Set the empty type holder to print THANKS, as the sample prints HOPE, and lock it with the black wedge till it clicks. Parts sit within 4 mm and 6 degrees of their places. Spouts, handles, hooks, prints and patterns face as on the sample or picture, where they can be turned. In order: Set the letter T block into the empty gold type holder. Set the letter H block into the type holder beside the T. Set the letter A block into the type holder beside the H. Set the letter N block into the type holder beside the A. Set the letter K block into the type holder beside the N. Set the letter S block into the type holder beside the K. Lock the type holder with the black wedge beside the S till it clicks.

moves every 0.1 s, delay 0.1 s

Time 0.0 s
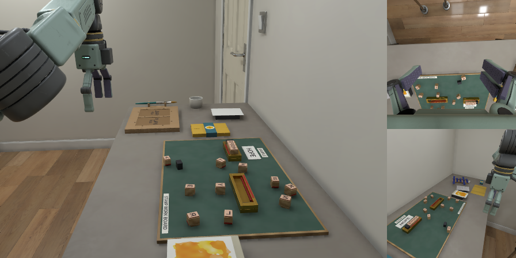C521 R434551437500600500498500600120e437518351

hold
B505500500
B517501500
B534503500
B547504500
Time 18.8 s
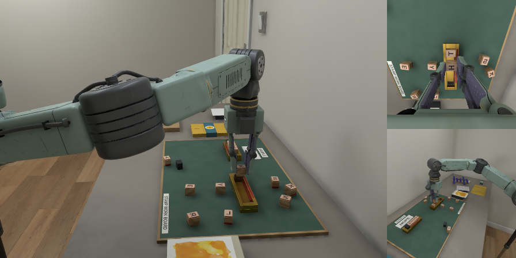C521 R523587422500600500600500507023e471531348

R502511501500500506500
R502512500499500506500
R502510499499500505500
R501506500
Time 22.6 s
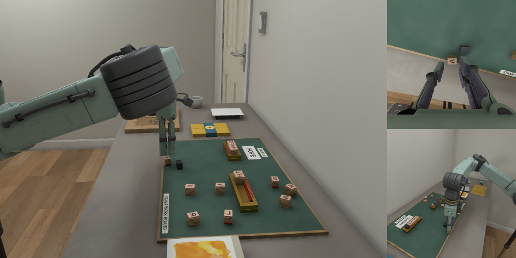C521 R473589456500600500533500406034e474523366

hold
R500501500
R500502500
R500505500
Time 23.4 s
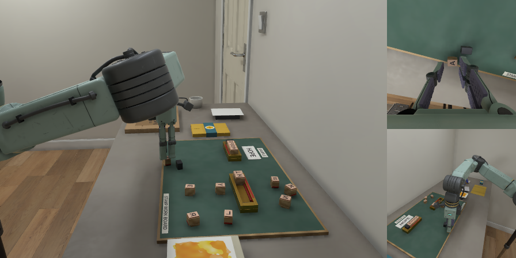C521 R473594456500600500533500406034e475526366

R500508500
hold
hold
R500500500500500500466
hold
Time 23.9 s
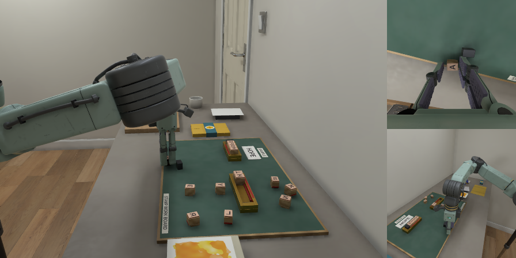C521 R473596456500600500533500406034e476527366

hold
hold
hold
hold
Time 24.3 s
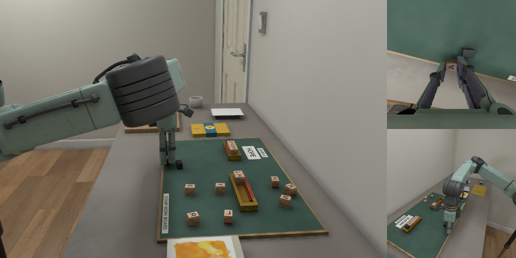C521 R473596456500600500533500406024e476527366

hold
hold
R500489500
R500477500
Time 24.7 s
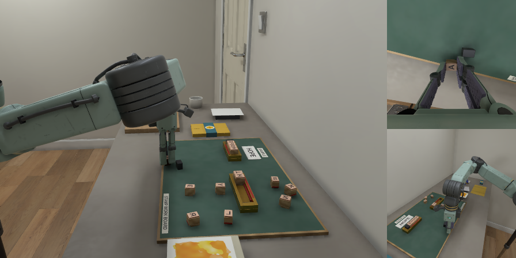C521 R473596456500600500533500406023e475526366

R502470499500499500500
R506471496500496500500e498498494
R517477488500488500500e500507487
R528486478500479501500
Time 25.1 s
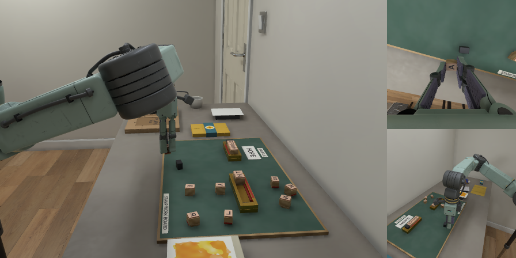C521 R475584455500600500538500407023e474525363

R540494470500471501500
R547499465500466500500
R551502462500463499500
R551503461500462499500
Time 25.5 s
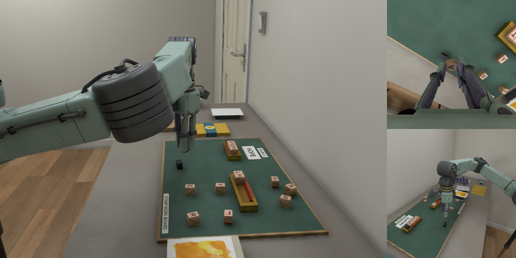C521 R490582444499600501568501427023e474529355

R551506461500462499500
R551508462500462499500
R547509465499465499500
R541508469499469499500
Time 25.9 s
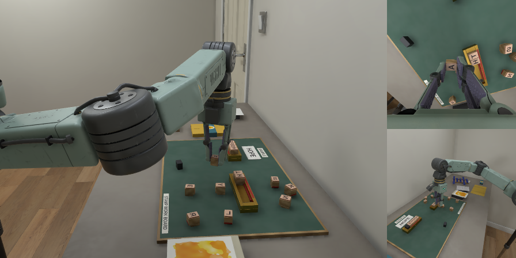C521 R511584427499600501596501472023e472537347

R529507479500478499500
R516505488500487499500
R506503496
R502501499499498499500
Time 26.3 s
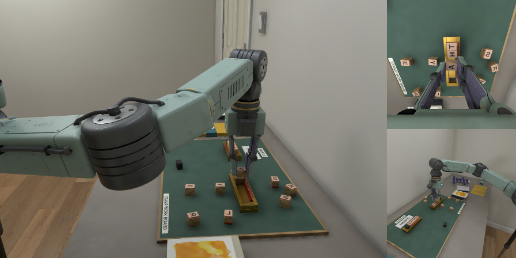C521 R523587418499600501600501505023e472540345

hold
hold
hold
hold
R500505501500500503500
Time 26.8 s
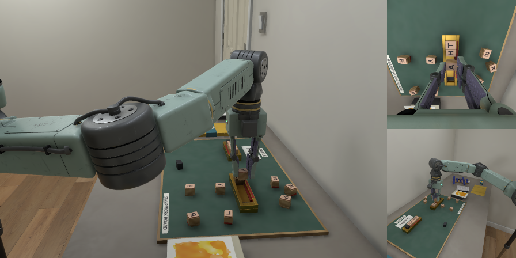C521 R524587417500600500600500507023e472540345

R501510501500500506500
R502512501500500506500
R502509501500500505500
R501507501
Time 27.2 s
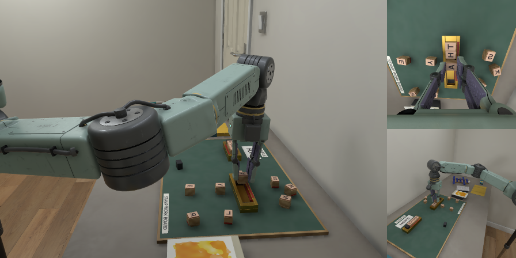C521 R524590418494600500600506507023e473542347

R500505501
R498502500
R497501500
R497502501500500498500
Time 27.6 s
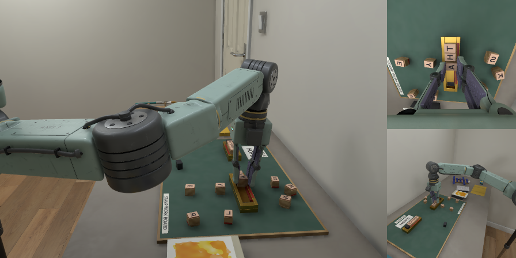C521 R524592418491600500599509507023e474543348

R498504501500500496500
R499504501501500494500
R499503501501500495500
hold
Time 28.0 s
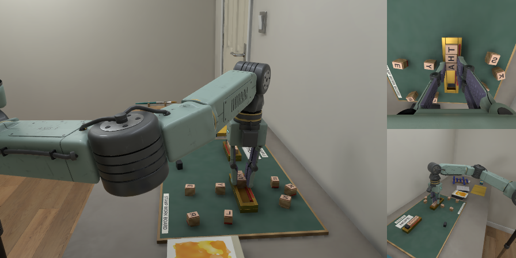C521 R523594418497600500600503507023e473543346

R500501501500500499500
hold
hold
R500501501500500500510
R500501501500500500508
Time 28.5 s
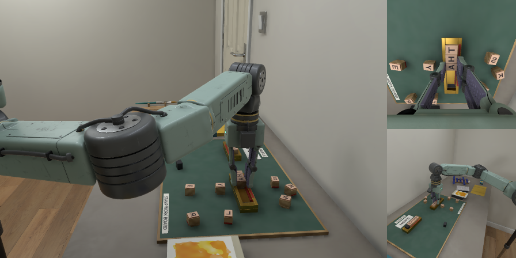C521 R523594418500600500600500507023e472543345

hold
hold
hold
hold
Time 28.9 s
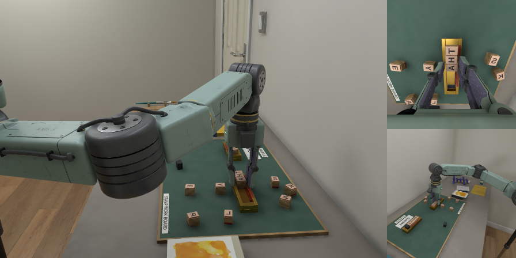C521 R523594419500600500600500507031e472543345

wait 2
R500495500
R500486500
R504481497500502500507
R510483493500506500500
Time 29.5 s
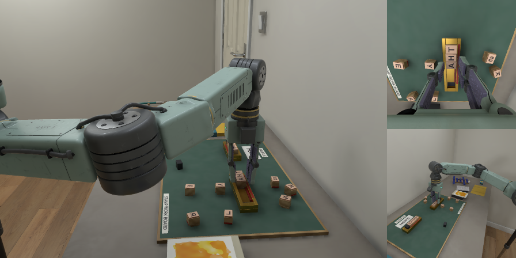C521 R524590419500600500600500507031e472542345

R522489485500514500500
R535496476500524500500
R542502471500529500500
R541505471500528500500
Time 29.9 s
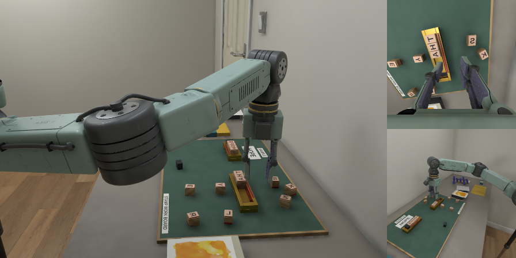C521 R534587411499600500598501481038e472539346

R533505477500523499500
R522504485500515499500
R511503493499507499500
hold
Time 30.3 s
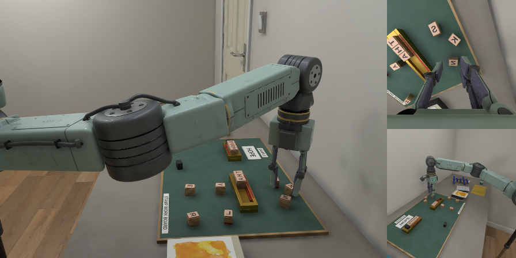C521 R546589403499600501589501454038e474540350

hold
hold
hold
R500507500
R500515500
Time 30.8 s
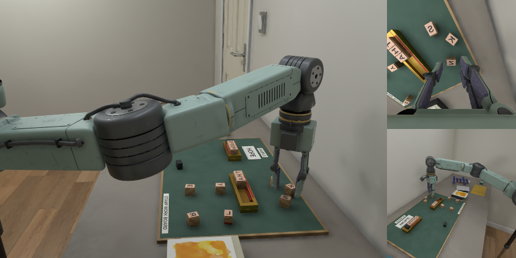C521 R547589402500600500589500454038e474540350

R499518500
R499515501
R500509501
hold
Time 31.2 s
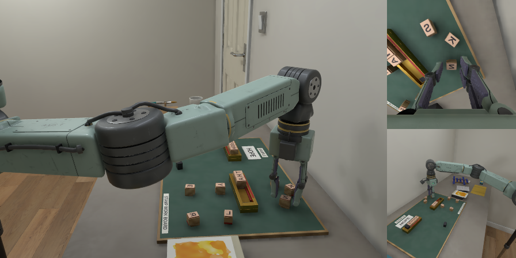C521 R547596403500600500589500454038e474543349

hold
R500499499500500500462
R500500499
hold
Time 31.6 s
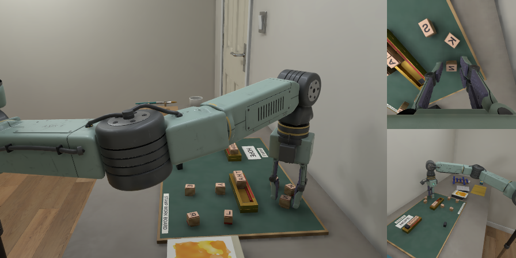C521 R547596403500600500589500454037e474543349

hold
hold
hold
hold
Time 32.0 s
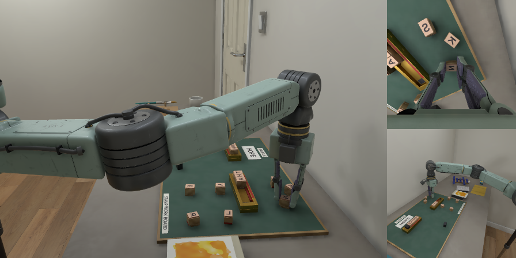C521 R547596402500600500589500454023e474543349

hold
hold
hold
R500490500
R500480500500501500500
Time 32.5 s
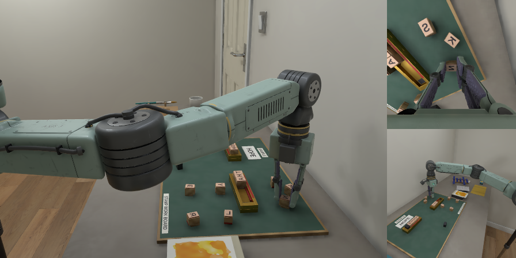C521 R547595402500600500589500454023e474543349

R499474501500502500500
R498476501500505500500
R495481503500517500500
R491487504500529500500e498497497
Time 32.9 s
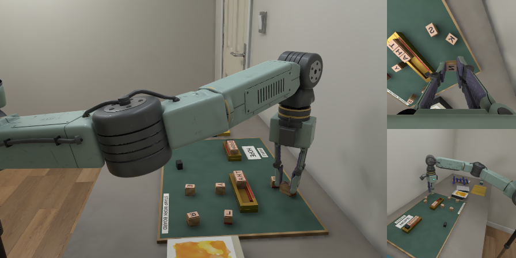C521 R546586403500600500585500448023e474539350

R487494506500540500500e497498494
R485498507501549500500
R485500507501552501500
R485500507500553501500
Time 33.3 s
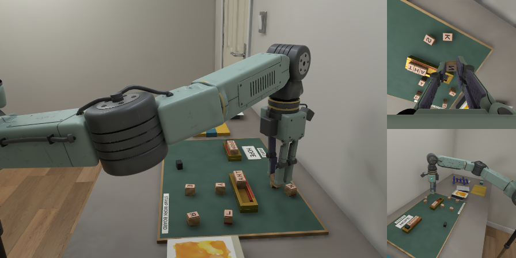C521 R540583406500600500530500405023e472536347

R484501507500552501500
R484500507500553500500
R484501507500554500500
R484502508500553501500
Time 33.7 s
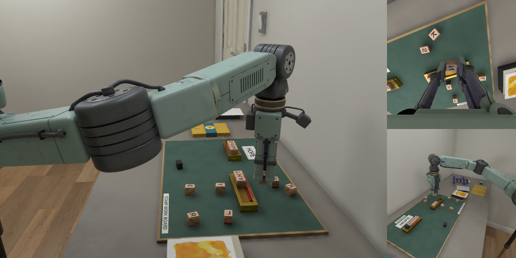C521 R533583409501600500456500410023e470533345

R484503507501552501500
R484503507500553500500
R486504506500549500500
R487504506500543501500e497496497
